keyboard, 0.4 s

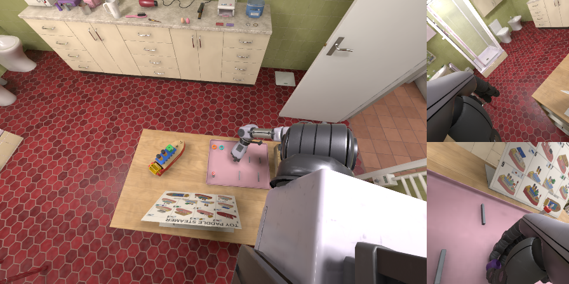R 167 956 325, 1 100 0, -57 0 -82, 9, tips 15 34 124, 21 59 125, 5 58 125, -11 40 64, -27 38 58. L -181 282 -306, 0 100 0, 93 0 -35, 96, tips 15 12 123, 26 -105 124, 5 -106 125, -16 -106 122, -40 -102 103. Base. Head -69 65. Camera 980, 0 91 42, 100 0 0

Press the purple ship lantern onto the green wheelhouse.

R> a11 r12 w1 e2 x9 index 0 -1 0 ring 0 0 -4 little 0 0 -3
